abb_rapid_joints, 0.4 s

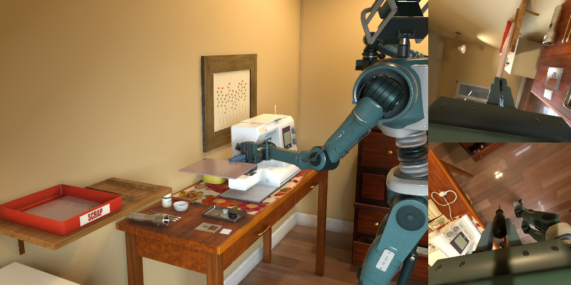R joints 79 111 -45 124 -66 115 -57, 213 -450 1205, -1 0 -100, -97 24 0, 25. L joints 35 -13 -25 51 -85 -103 3, 555 221 977, 24 97 -1, 0 -1 -100, 3. Torso joints 470. Base. Camera -148 1597 1382, 48 -85 -21, -87 -49 -2
T_ROB_R: MoveAbsJ [78.6,111.4,-45.2,124.0,-65.8,115.3,-56.6], vmax, fine, tool0;
T_ROB_R: g_MoveTo 25.3;
T_ROB_L: MoveAbsJ [35.2,-12.5,-24.7,51.0,-84.6,-103.3,2.6], vmax, fine, tool0;
T_ROB_L: g_MoveTo 3.1;
Set_torso [469.9];
Set_base [0.0,0.0,0.0];

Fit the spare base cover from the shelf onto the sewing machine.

T_ROB_R: g_MoveTo 0.3;
T_ROB_L: MoveAbsJ [20.2,-6.3,-32.5,75.7,-84.7,-93.2,-5.8], vmax, fine, tool0;
T_ROB_L: g_MoveTo 0.0;
Set_base [0.0,-0.1,0.0];
